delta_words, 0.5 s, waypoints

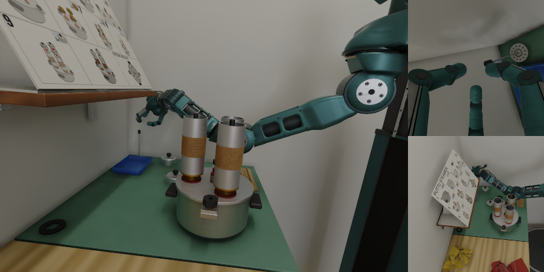R -246 152 903, -59 65 49, 18 69 -70, 31, tips 0 -24 152, 21 12 152, -21 12 152. Base. Camera 341, 2 22 97, 100 -7 0

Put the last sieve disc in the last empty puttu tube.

R left 14 down 13 near 1 tipaway 22 ccw 8 tipright 6 open 1t500500500i500501500m499500500 B500500500
